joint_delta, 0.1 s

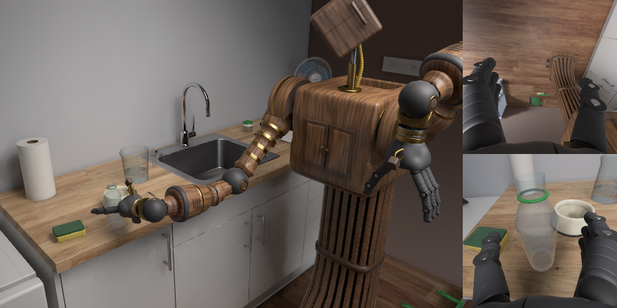R joints 40 3 56 108 86 -7, 681 -495 999, 6 -96 -26, -100 -6 0, 126, tips 0 -75 145, 23 74 147, 0 74 147, -23 74 147. L joints -2 146 114 -37 67 -76, 433 372 1263, 0 0 -100, 0 -100 0, 126, tips 0 76 145, 23 -74 147, 0 -74 147, -23 -74 147. Torso joints 794. Camera 1288 692 1697, -65 -66 -37, -71 70 2

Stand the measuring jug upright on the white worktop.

R499500502500500499499t500499500i500500500m500500500r500500500 L501500502500500501500
